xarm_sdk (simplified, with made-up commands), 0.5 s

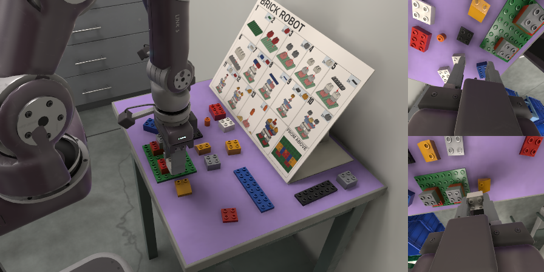R 313 -114 72, 0 -1 -100, -18 -98 1, 30. L 401 35 71, 0 -1 -100, -99 -12 1, 45. Base. Camera 40 -610 649, 43 61 -67, 83 -56 2
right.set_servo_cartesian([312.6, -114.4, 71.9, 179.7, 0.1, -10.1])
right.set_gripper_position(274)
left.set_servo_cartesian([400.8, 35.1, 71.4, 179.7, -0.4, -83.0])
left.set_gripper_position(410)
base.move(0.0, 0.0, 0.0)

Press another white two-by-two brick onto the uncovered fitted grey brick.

right.set_servo_cartesian([329.8, -71.0, 78.6, 179.8, 0.0, -12.1])
right.set_gripper_position(0)
left.set_servo_cartesian([436.3, 61.0, 55.8, 180.1, -0.4, -71.1])
